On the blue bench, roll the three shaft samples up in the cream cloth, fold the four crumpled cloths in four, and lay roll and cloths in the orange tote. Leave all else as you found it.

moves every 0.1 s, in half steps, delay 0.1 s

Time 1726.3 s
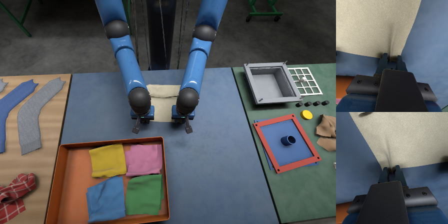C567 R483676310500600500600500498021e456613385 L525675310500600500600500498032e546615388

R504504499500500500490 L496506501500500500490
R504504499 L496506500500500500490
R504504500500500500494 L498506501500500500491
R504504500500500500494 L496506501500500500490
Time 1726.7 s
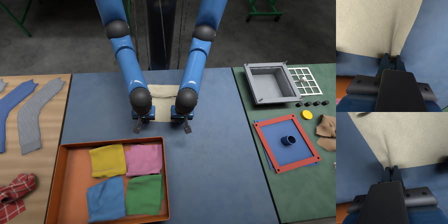C567 R484676310500600500600500498005e456613385 L524675310500600500600500499022e546615387

R504504500 L494506500500500500490
R508504499 L492506501502500499495
R508504499 L492506501
L496506500500500500494
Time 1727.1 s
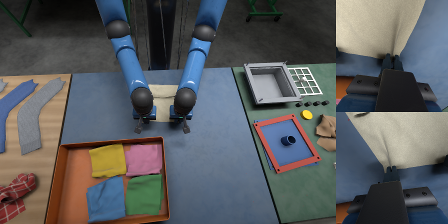C567 R485676310500600500600500498002e457613385 L523675311500600500600500499012e545614387

L500506500500500500494
L501506502500500500495
hold
hold
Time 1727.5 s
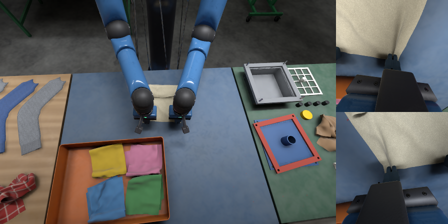C567 R485676310500600500600500498002e457613384 L522675311500600499600500498002e545614387

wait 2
R501498502 L503500501
R501492504 L503494501
R502484506 L501484502
R500476511 L500476506498500501500
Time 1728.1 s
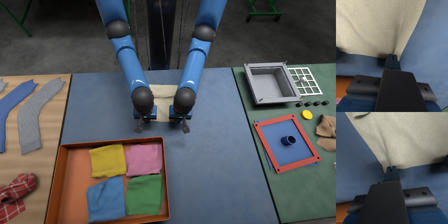C567 R485674310500600500600500498002e457613385 L522675311500600500600500499002e545615387

R500468517496500500500 L499468513496500500500
R500464522491500499500 L500464522493500499500
R500464526489500500500 L500462526491500499500
R500466528490500502500 L500466528489500500500
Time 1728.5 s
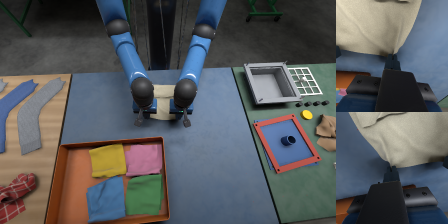C567 R485667314500600495600500498002e455615390 L522668314501600495600499499002e546616391

R501470530490500502500 L500468528489500500500
R499472530489500500500 L499472530489500500500
R498472533489500500500 L500472532489500500500
R501474534489500500500 L500474532487500501500
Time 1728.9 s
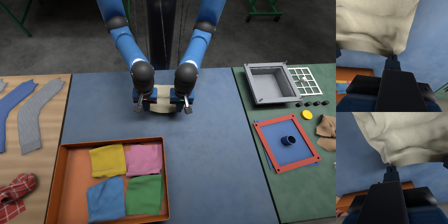C567 R485661321499599487600500498002e453617398 L522661320500599487600499499002e549618401

R501476534489500500500 L499474535487500501500
R499476535487500501500 L499476535487500501500
R500480537487500499500 L500480537487500501500
R500486539487500499500 L500486539487500501500
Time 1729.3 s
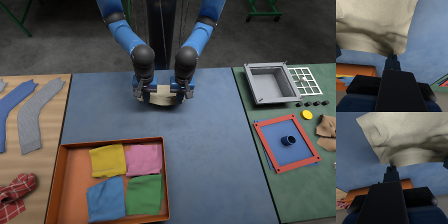C567 R485655328499597478600500499002e449618408 L522655328500597477600500499002e552619411

R499490541487500501500 L499490539487500501500
R499494541487500501500 L499494541489500500500
R499498541487500501500 L499498541489502500500
R499500541489500500500 L499502541487502499500
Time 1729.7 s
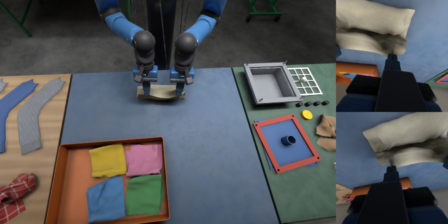C567 R485653337499595468600500498002e442618418 L522653337500595468600500499002e558618422

R499506541489500500500 L499506541487500501500
R499512541489500500500 L499512541489500500500
R499516539489500500500 L499518539489500500500
R500520537491500499500 L498520538492500501500
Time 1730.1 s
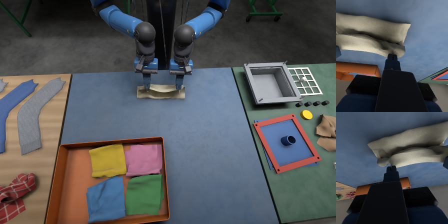C567 R485655348499591459600500498002e432616429 L522655347500591458600499498002e569614435

R499524535493500499500 L499522535492500501500
R501528534494500500500 L500526532494500500500
R501530530494500500500 L501532530496500500500
R500532526 L501534525496500501500
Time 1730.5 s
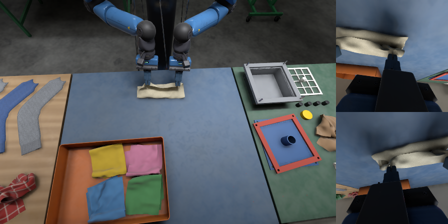C567 R485661355499589454600500498002e423614431 L522661354500589454600499499002e578611438

R498532522 L500530522
R500526517 L500524517
R502518510 L500518511
R500512506500500500500 L500512506
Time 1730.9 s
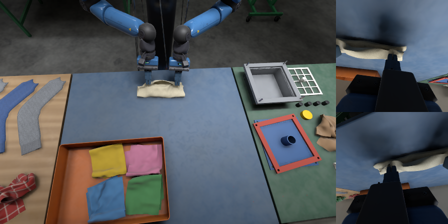C567 R485667358499589454600500498002e421613432 L522666358499588453600500499002e582610439

R500506504
L500502500
hold
hold
hold
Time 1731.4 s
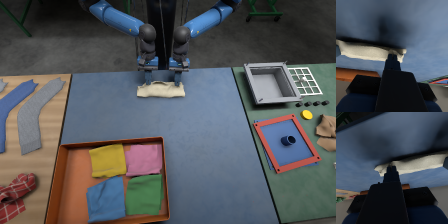C567 R485668359499589454600500498002e420613431 L522668358499588453600500499002e582610439

hold
R500502500 L499502503
R501504502498500501512 L499506503499500498512
R501504502
R500502500500500500500
hold
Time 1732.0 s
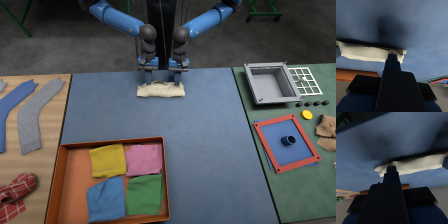C567 R485668359499588453600500498002e419613431 L522668359500588453600499499002e582610438

hold
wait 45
R500500500500500500514 L500500500500500500514
R498498501 L500498500
R498496501500500500526 L500494500500500500526
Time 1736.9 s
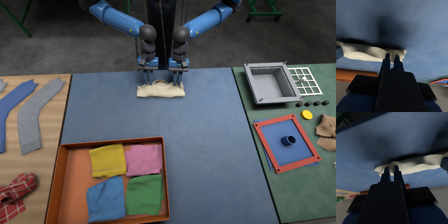C567 R485668359499588453600500498015e420613431 L522668359500588453600499499014e582610438

R499490498 L499490498
R499484496500500500508 L499486496500500500510
R498480490 L498480490
R499478486 L499478486
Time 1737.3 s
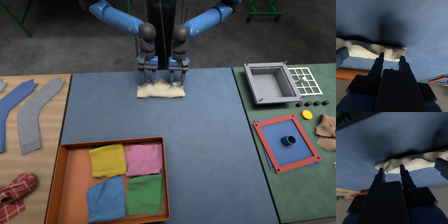C567 R485666359499588453600500498044e420613432 L522666358500588453600499499044e582610438

R500480478 L498480479
R499486475 L499486475
R499494475 L499494475
R500500478 L500502478
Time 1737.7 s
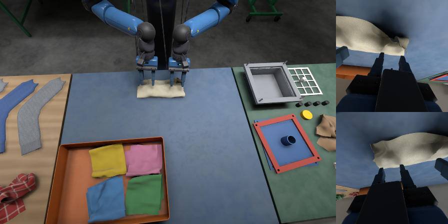C567 R484662354499588453600500498044e423614432 L521662353500588453600499499044e578612438

R501502487 L501502487
L500500496
R500500500
hold
R498500501500500500505 L500498500
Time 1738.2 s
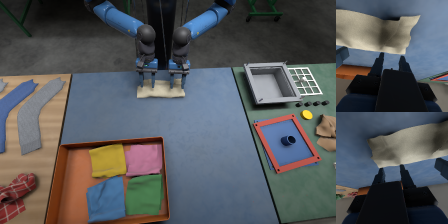C567 R485663351499588453600500498044e425615432 L521663351500588453600499499044e575612437

R499496498504500500500 L506492498503500501500
R499492496508500499512 L510484494507500501505
R498488494513504499500 L520474490511498500500
R498486494516510498504 L532466487512496502509
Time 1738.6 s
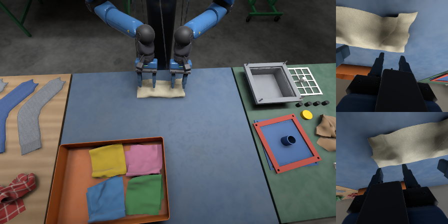C567 R484662351499590457600500498056e427615432 L523660350500590456600500499044e574613438

R500488496516522496500 L547462483509486507500
R502492499512530493503 L561462480504474511512
R503496501510534494500 L566466482499468513500
R504496500510536494503 L567470484497466514514
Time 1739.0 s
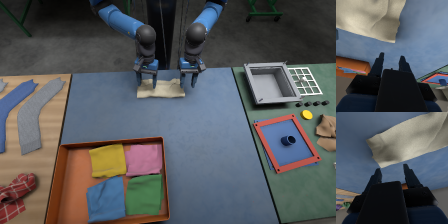C567 R484660350496594467598497480063e432616428 L534652346499592461599506512044e566613441

R506496500510536492500 L565472485496468512500
R504498500508536493500 L565472485496468512506
R504498499509536494500 L560470483495466515500
R504498500509536494504 L554466478495466515500
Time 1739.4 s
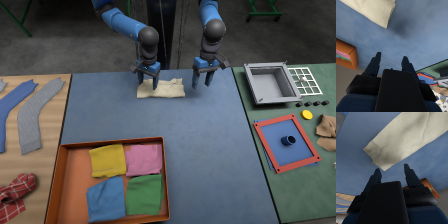C567 R485659350493597476587494451066e437618423 L550645342499591458590519539060e555613444

R506498500506536493500 L544464476493468516500
R506498500506536493500 L533464476493468516500
R504498500506536493500 L528460474491468516500
R507498501506536493503 L526460473491470516500
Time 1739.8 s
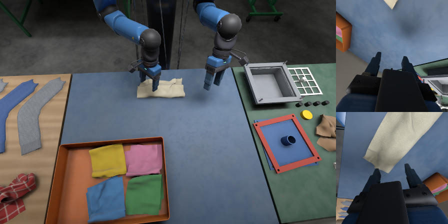C567 R487659350493598483569493428070e440618420 L558637337498588453575533558060e550615438

R507500501506536493500 L526460473492470518500
R506498500506536493500 L526460474492470518500
R504498500507536495500 L526460474491470516500
R507498501505538496504 L524462473491470516500
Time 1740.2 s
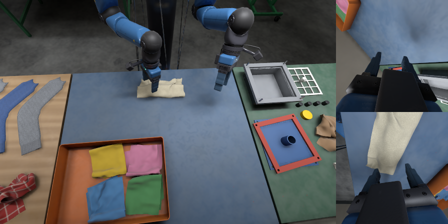C567 R488658350493599489547494412073e443618417 L564628331498585447554546570060e549617430

R507500501504538494500 L522466478493474516500
R507500501504536494500 L519472482494478513500
R507498501504536494500 L512480487497486508500
R507498501504536494503 L508488493497492503500
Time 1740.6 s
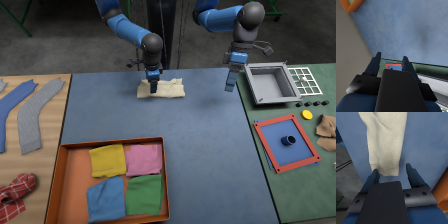C567 R489658351495600493523495403077e444619415 L568622327499582443538553576060e550618425

R506498500503536497500 L505494496498494501500
R506498500503536497500
R506498500503538497500
R506500500503538497503
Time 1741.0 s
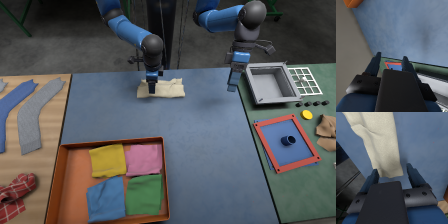C567 R491658351497600497495497400080e445619414 L568621326500582442535554576060e550618424

R506500500501536497500
R507500501501536497500
R507498501501538497500
R506498500501538497500
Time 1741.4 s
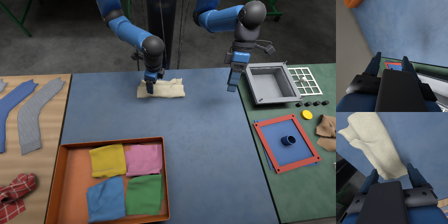C567 R492658351498600499467499406083e446619413 L568621326500582443536554576060e550618424

R506498500501536497500
R506500500501536497504
R506500500499536498500
R506500500500538500505
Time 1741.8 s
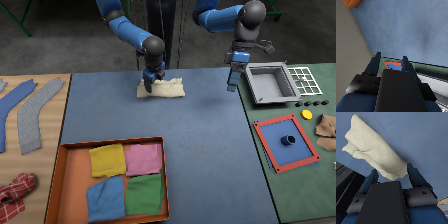C567 R494658351500600500441500419083e447619412 L568621326500582443536554576060e550618424

R506500500500538500500
R506500500500536500500
R506500500500536500500
R506500500500538500500
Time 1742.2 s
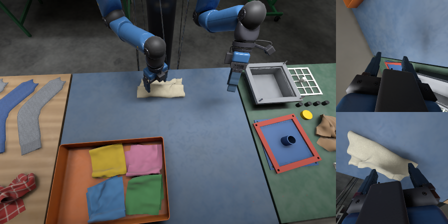C567 R495658350500600500421500439088e447618411 L568621326500582443536554576060e550618424

R506500500500538500500
R506498500500536500503
R506498500498536501500
R504500500498538501504
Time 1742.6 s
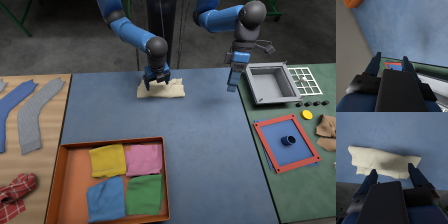C567 R497658350499600500407499464088e448618411 L568621326500582443536554576060e550618424

R504500500498538501500
R506500500498534501500
R504500500500520500500
hold
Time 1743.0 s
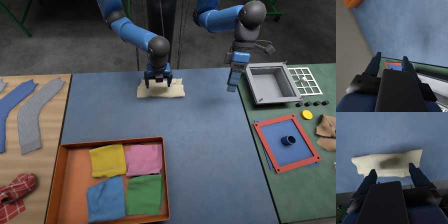C567 R498658350498600499401498490092e449618410 L568621326500582443536554576060e550618424

hold
R502500499498516501500
R504500499498532501500
R504500500498538501500
